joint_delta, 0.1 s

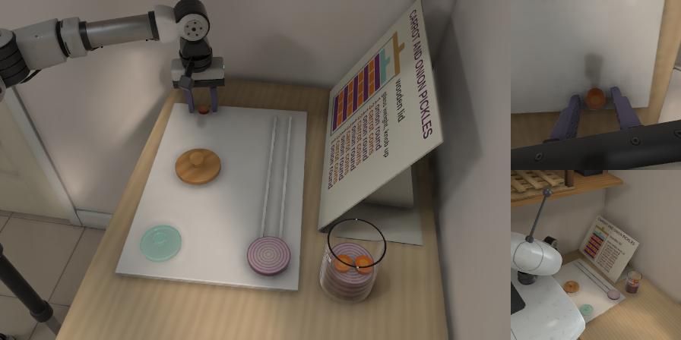R joints -103 87 88 82 94 91 99, 516 526 27, 1 1 -100, -98 -21 -1, 42. Torso joints 599. Base. Camera 765 -260 717, -11 66 -75, 99 15 -1

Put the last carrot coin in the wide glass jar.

R500499498497497501503476
